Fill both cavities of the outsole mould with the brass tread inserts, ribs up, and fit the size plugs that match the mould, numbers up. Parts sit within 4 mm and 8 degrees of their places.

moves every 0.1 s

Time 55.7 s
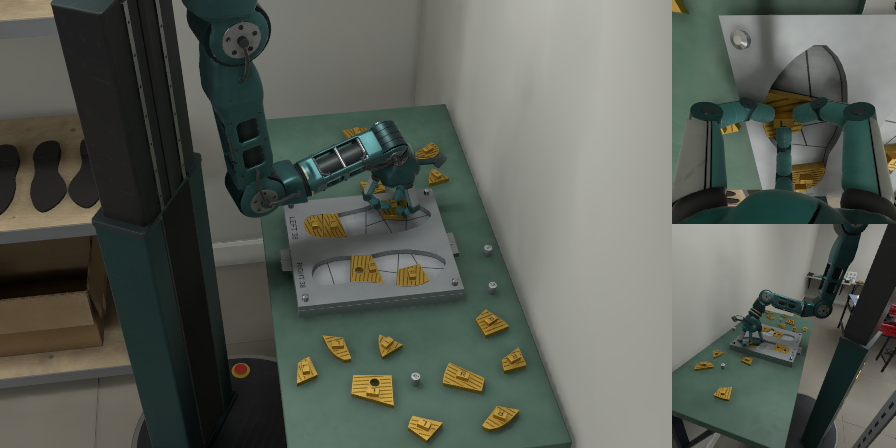C544 R531827597500600499462499408021t500479636i518510636m487507636e465771553

R500495500t500490500i508505500m488507500
R500492499t500494500i506503500m490506500
R500487498500499500500t500498500m494503500
R502484495500496500500
R507485485500488499500t500501500
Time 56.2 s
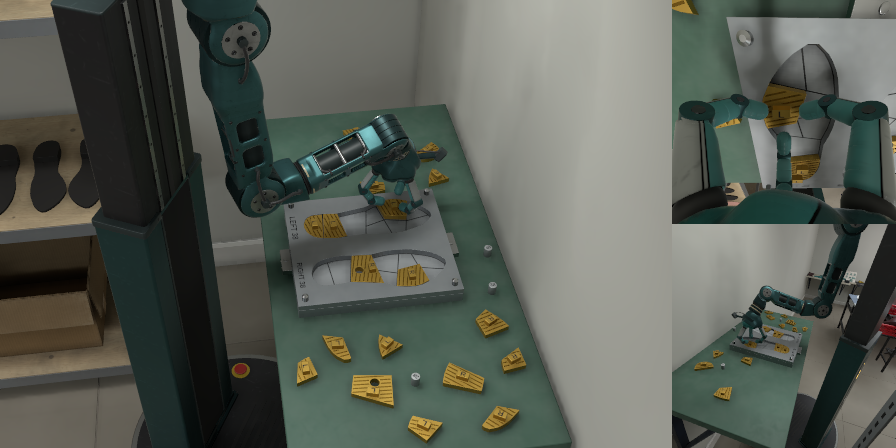C544 R531822596500600499464499407039t500472636i524514637m476514636e465771553

R512489473500479499500
R517493460500470497500
R519495451500464494500
R518495448499463488500
R515493448498464482500
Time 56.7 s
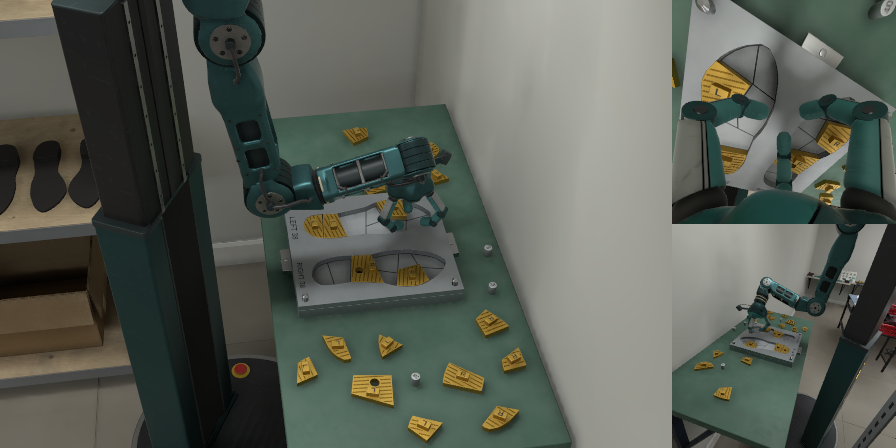C544 R539817575511599502517500401039t500472636i524514637m476514636e471771552

R512492450494467476500
R509491453489471472500
R508492452483472473500
R508493448476472476500
R508495441468472483500
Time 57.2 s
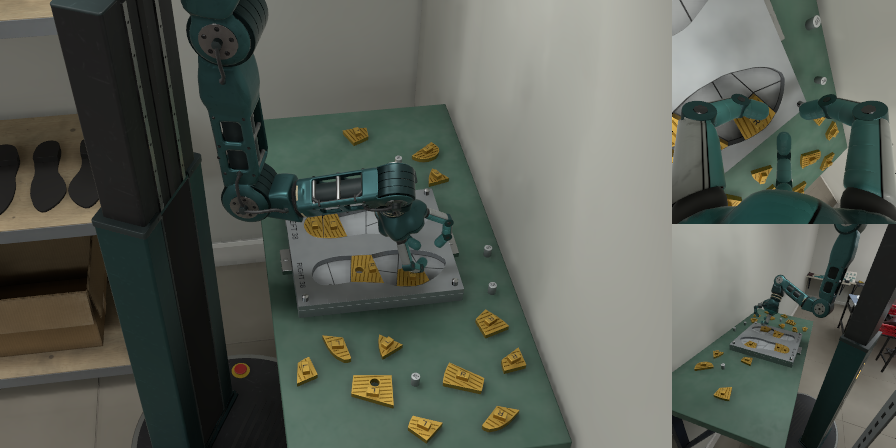C544 R545813548554584498559461429039t500472636i524514637m476514636e462772551

R508497436462471490500
R507498432460470500500
R504500430460470510500
R502501431465470519500
R500503434472470526500
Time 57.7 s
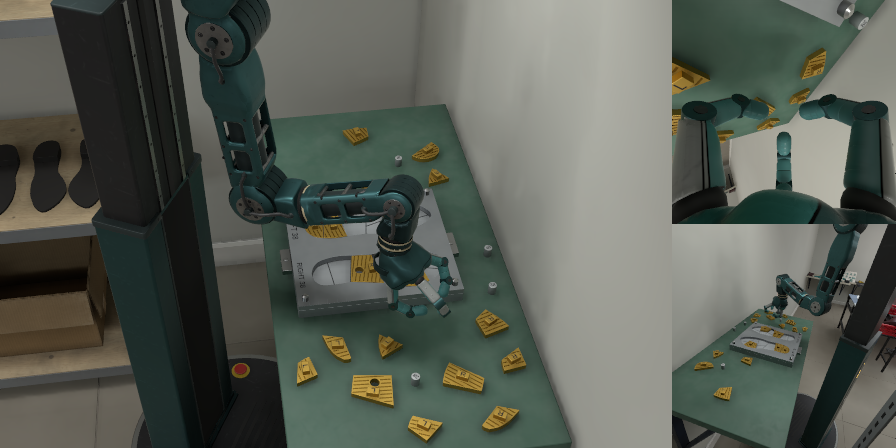C544 R547812513556580479583444506039t500472636i524514637m476514636e469771548

R499506438482470532500
R498509443491470535500
R496511445499468533500
R493513447503467529500
R491513451504468521500
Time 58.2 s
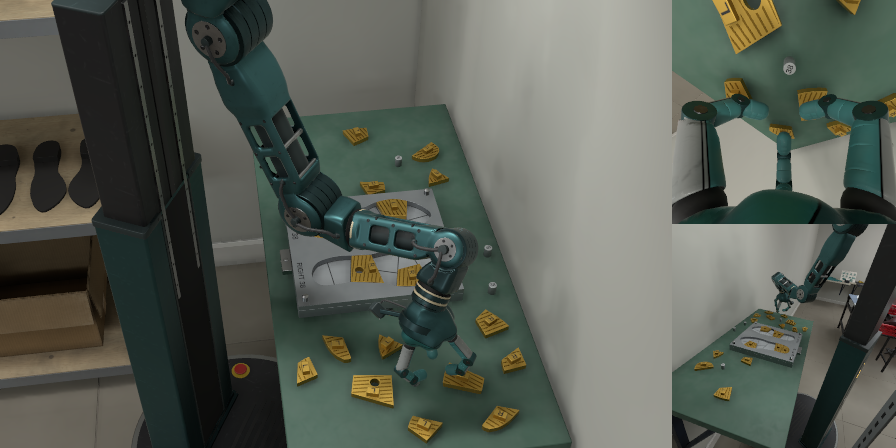C544 R543818483514599491579494561039t500472636i524514637m476514636e491764533

R491512457503471514500
R492511466502477508500
R495510475501482504500
R498510485500489502500
R499509493500494501500
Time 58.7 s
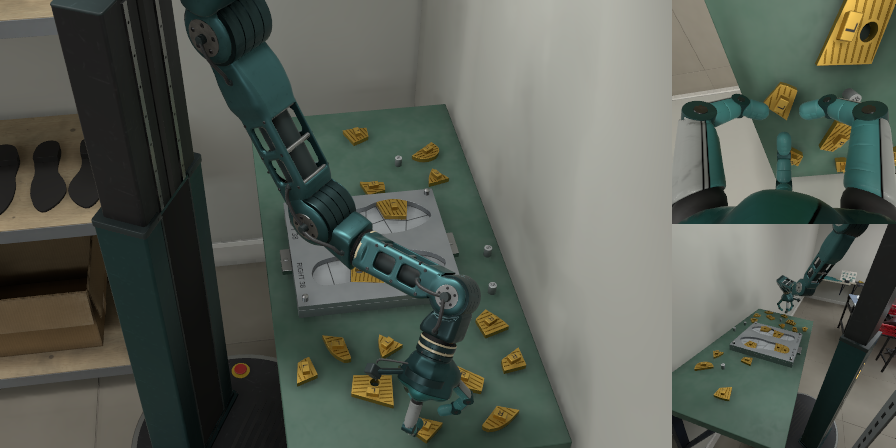C544 R538824467500600500551499586039t500472636i524514637m476514636e495759523

R500507497
hold
R500502500
hold
hold
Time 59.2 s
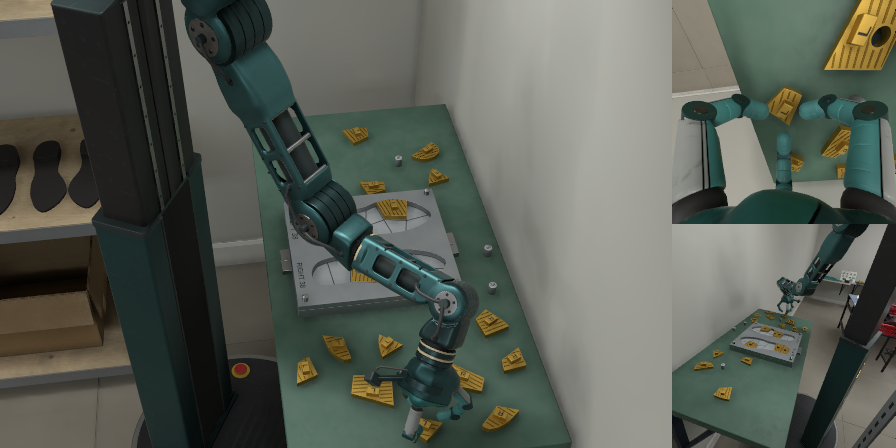C544 R538826467500600500549500587039t500472636i524514637m476514636e495759523

hold
hold
R500507501t500503500i497499500m502499500
R500513501t500505500i496497500m504498500
R500514501m504498500
R500510500t500503500i496497500m504498500
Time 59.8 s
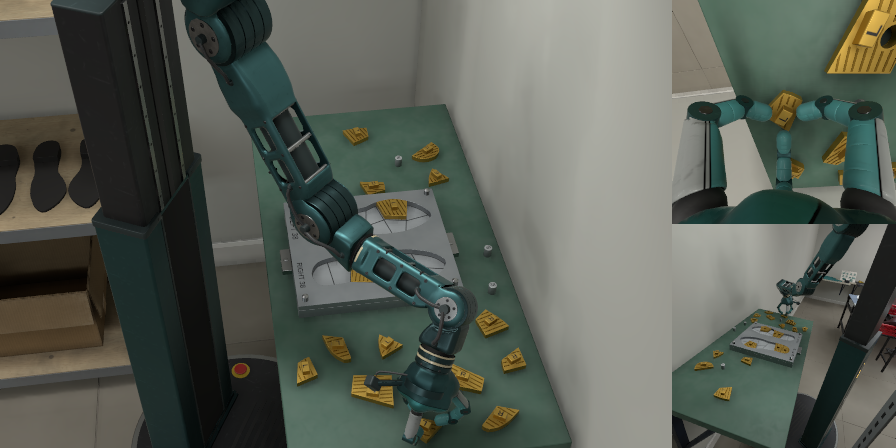C544 R538831467500600500549500587031t500477636i521512637m479512636e496758523

R500506500t500503500i496497500m504498500
R500503500t500503500i496497500m504498500
Rt500503500i495497500m504497500
Rt500504500i499500500m504497500
Rt500504500m500500499
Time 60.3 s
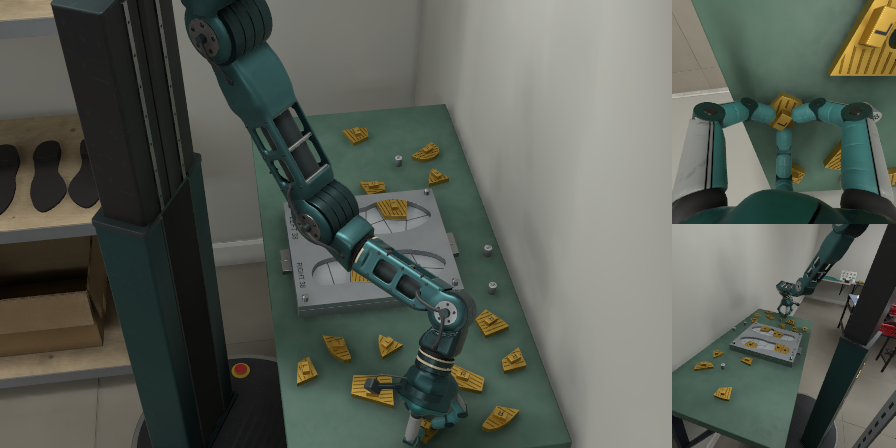C544 R538832467500600500549500587020t500481637i516509637m484509637e496758522

Rt500504500m499501500
Rt500499499i499499499m501499499
Rt500506495i489493493m512493493
Rt500513490i480488484m521488484
Rt500519486i476486477m525486477
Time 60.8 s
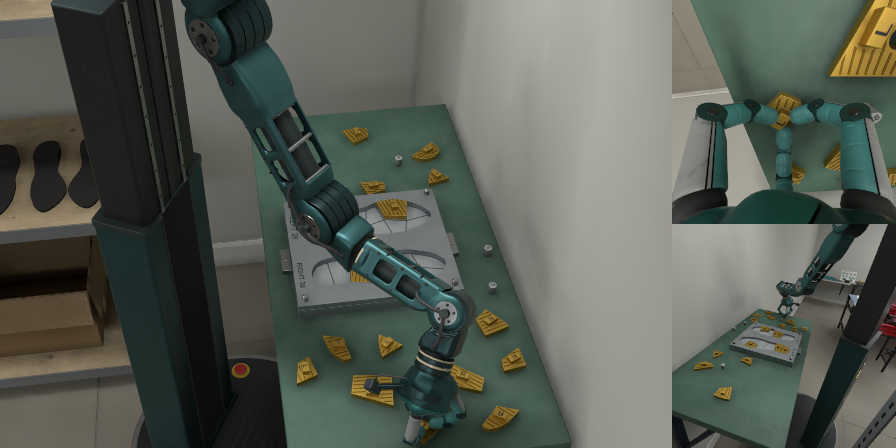C544 R538832467500600500549500587016t500484635i514508636m486508636e496758522

hold
hold
R500489500
R500477501
R500467506500498500500
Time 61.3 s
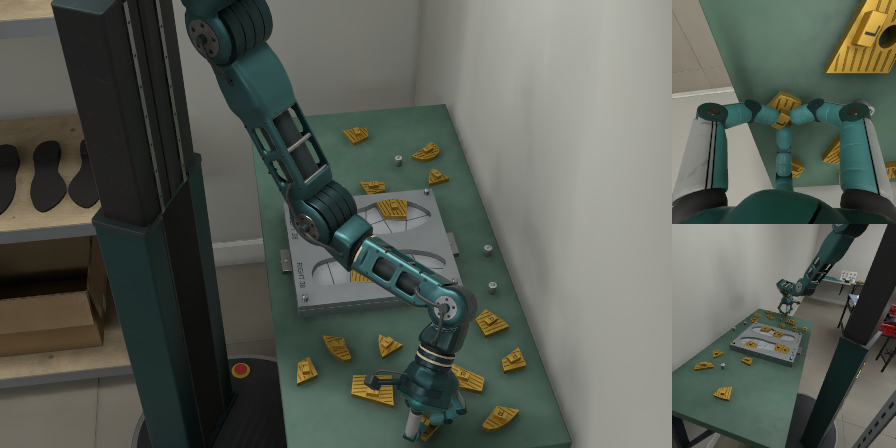C544 R538828467500600500549500587016t500484636i514508636m486508636e495759523

R499464514500494500500
R497472529500488500500
R496482543500482500500
R495492558500475501500
R495497567500470501500
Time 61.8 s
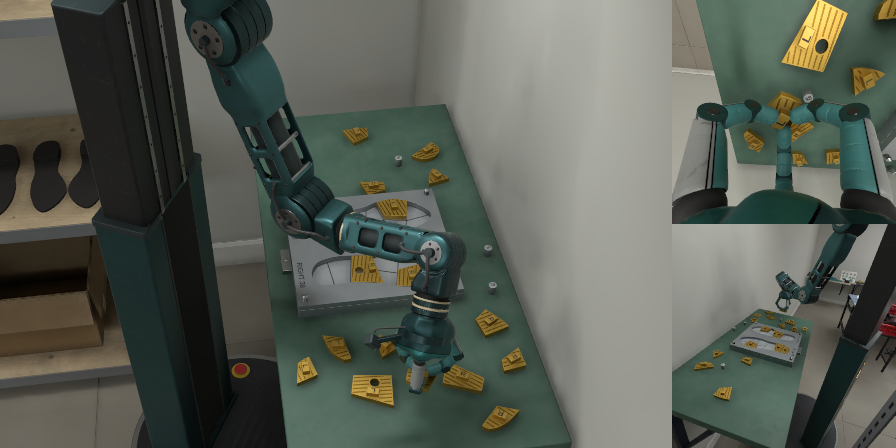C544 R537815485500600500524500597016t500484636i514508636m486508636e485767536

R494500571500467500500
R494500572501465500500
R494500571501463500500
R495500571501461500500
R495501571501459500500
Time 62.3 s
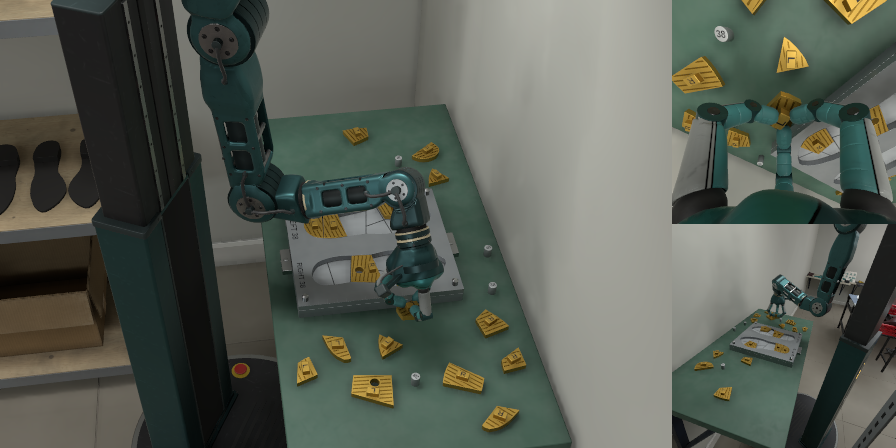C544 R535815523500600499460501592016t500484636i514508636m486508636e464772550

R495501572502457500500
R495500572502456500500
R495500572502455500500
R495501568502457500500
R496501564502461500500
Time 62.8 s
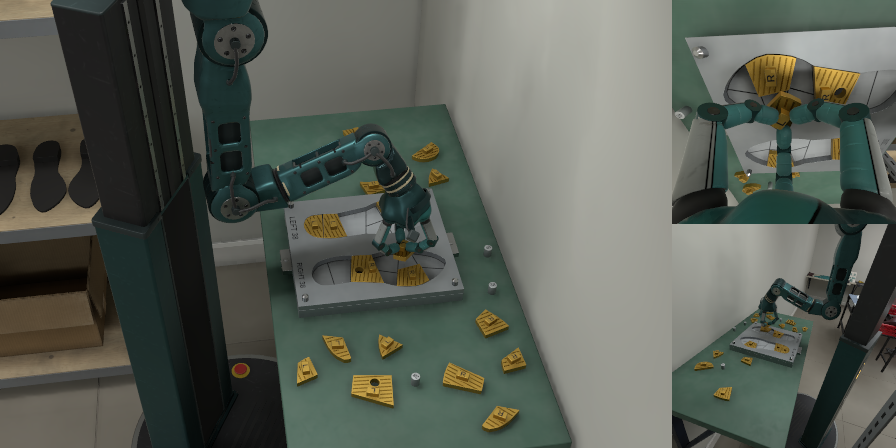C544 R532815560499600499406500535016t500484636i514508636m486508636e454771549

R497502556502466500500m524485475
R498504547502472500500
R498506536502479500500
R498507527501484500500
R499507517501490500500
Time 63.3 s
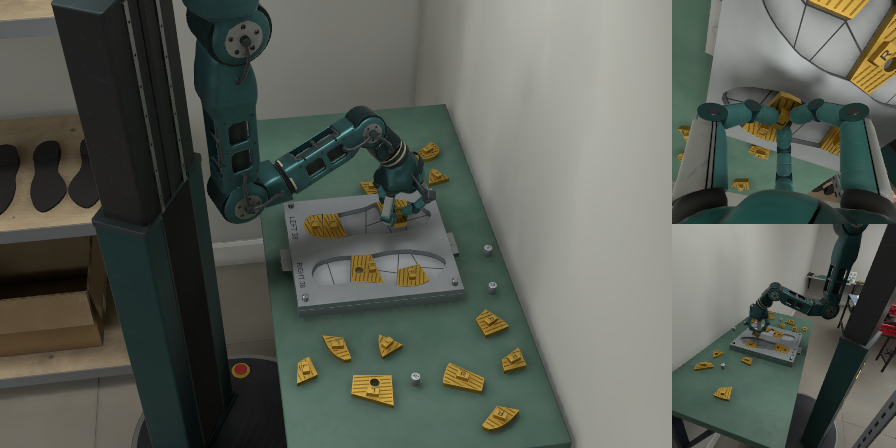C544 R531818583499600499401499488016t500484636i514508636m486508636e457772549

R500506509501495500500
R501504503
R500502501501500500500
R500501500
hold
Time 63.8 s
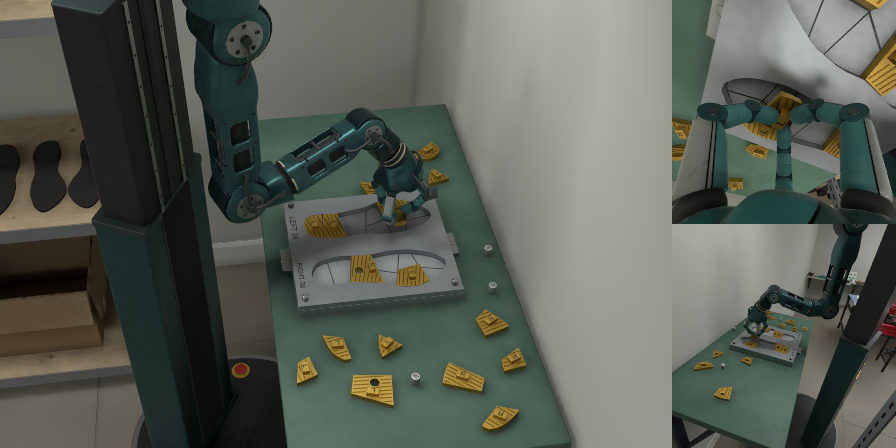C544 R531820585499600500401499484016t500484636i514508636m486508636e458772550

R500500500
R500500500
hold
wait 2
R500505500501501501500i477485478m524485475
R500511500502501502500
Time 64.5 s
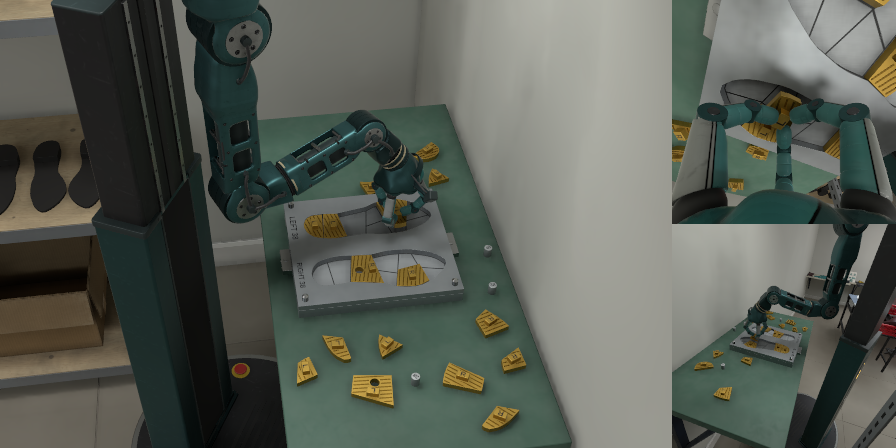C544 R531822586498600501401499484016t500484636i514508636m486508636e458772550

R500511500
R500508500
R500506500
R500505500
R500503500i477485477m524485474
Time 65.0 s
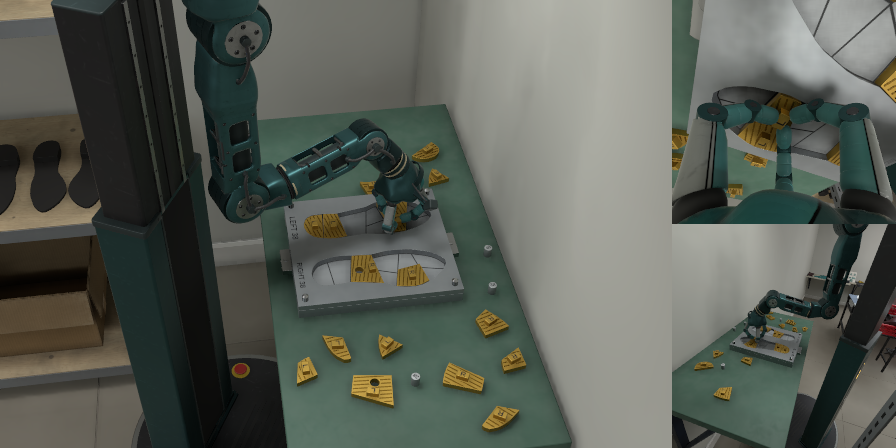C544 R531826586498600502401498485016t500484636i514508636m486508636e458772550

R501502500
Ri477485477m524485474
Ri477485477m524485474
Ri477485477m524485474
Ri477485477m524485474
Ri477485477m524485474
Ri477485477m524485474
Ri477485477m524485474
Ri477485477m524485474
R500500500i477485477m524485474
R499501500i477485477m524485474
Ri477485477m524485474
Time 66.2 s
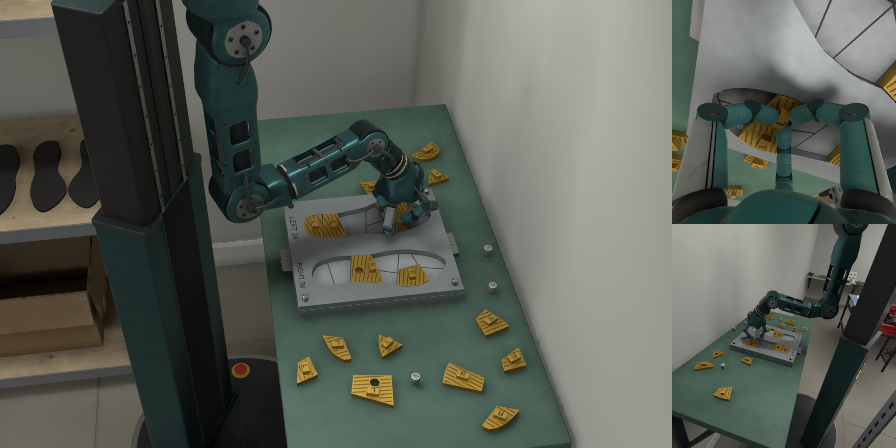C544 R532827586498600502401498485016t500484636i514508636m486508636e458772550

Ri477485478m524485474
Ri477485478m524484474
Ri477485478m524484474
R500501500t500510493i487491490m514491488
R499502500t500500499i499500500m501500500
Rt500499500i501500500m499500500
Rt500498500i501501500m498501500
Rt500498500i502501500m498501500
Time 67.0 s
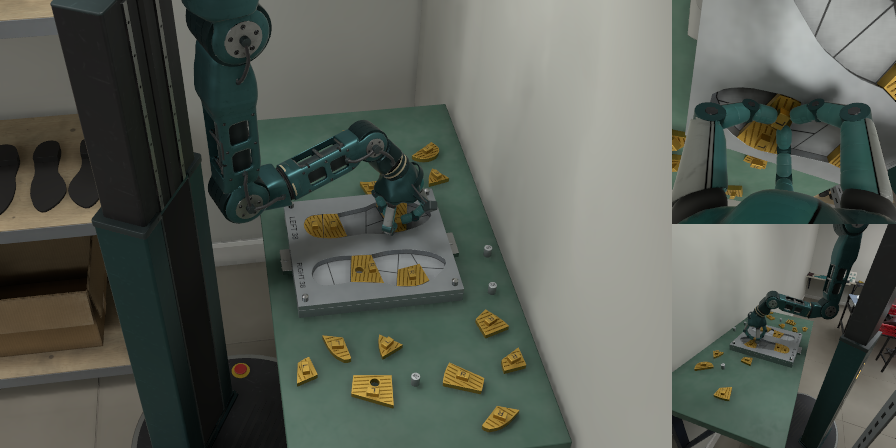C544 R531827586498600502401498485019t500482636i515509636m485509636e458772550

R500500500t500497500i503502500m497502500
R500497500t500491500i509505500m493504500
R500494500t500489501i510506501m492504500
R500490499t500493501i506504501
R501486498500501500500t500499500
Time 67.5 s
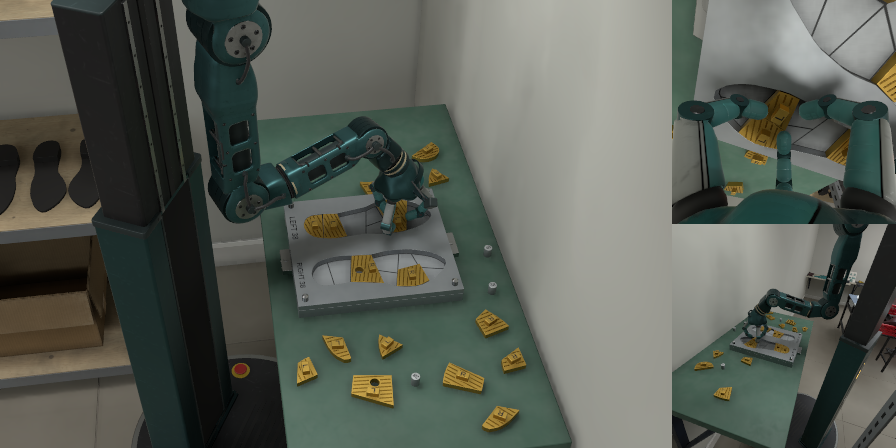C544 R531824585498600502401498485039t500471637i524514637m477513636e457772550

R504485491500504500500t500501500
R508486480499508501500
R513491465499514501500i499500500
R518496452499519500500
R521499443499522500500
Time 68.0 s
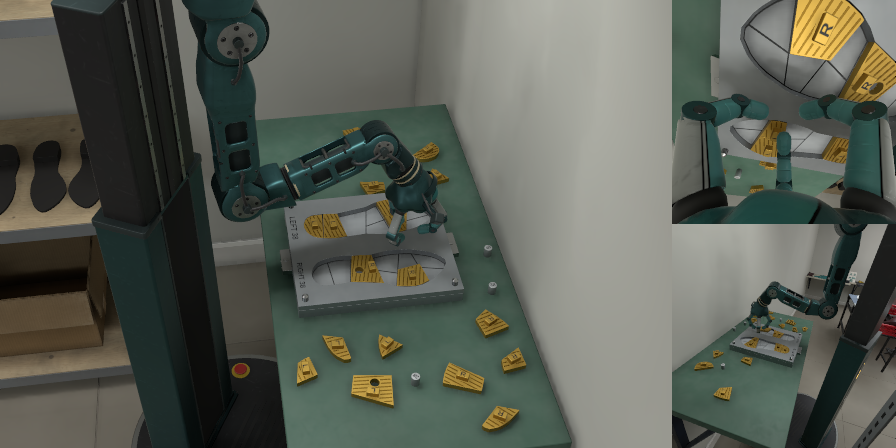C544 R537819568498600502400497508039t500472636i524514637m476514636e458772550

R523500438499524500500
R525500435498524500500
R525500434498523499500
R525500434498522499500
R525500434498521500500
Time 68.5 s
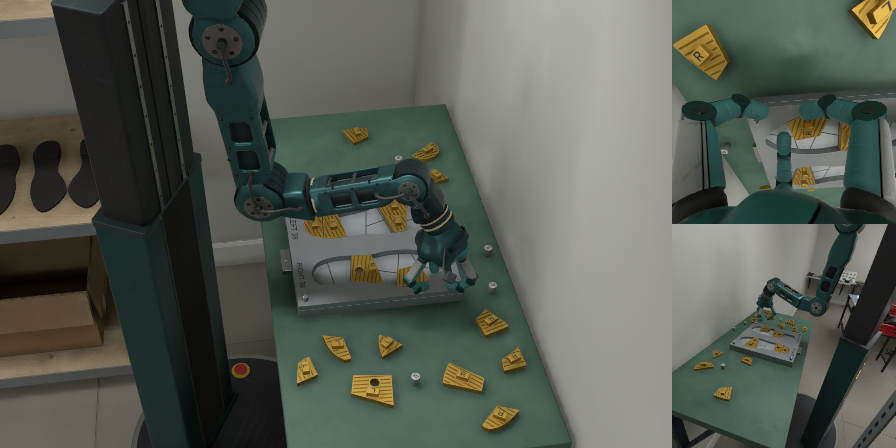C544 R549819534498600502413497549038t500472636i524514637m476514636e468771550

R525499434498519500500
R525499435498517499500
R525500434498516499500
R526500434498515499500
R525500437498513499500
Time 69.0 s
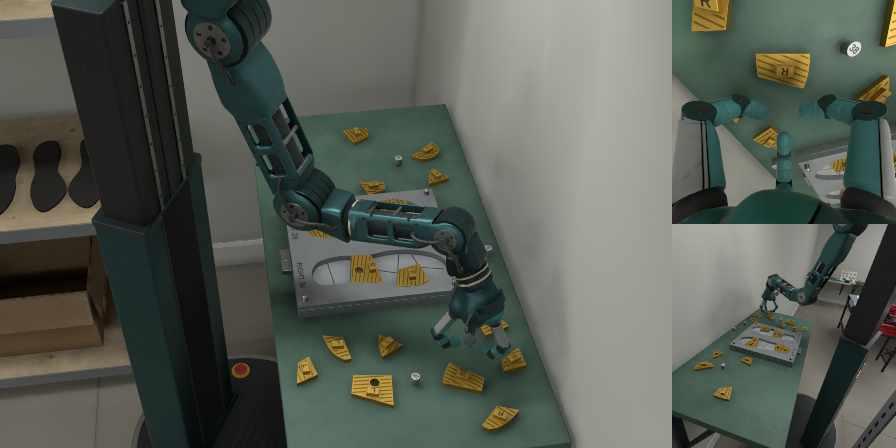C544 R561819499499600501431499572038t500472636i524514637m476514636e487766539

R522502442499511499500
R519504449499509499500
R517506457498507499500
R514508466498505500500
R511509474499504500500
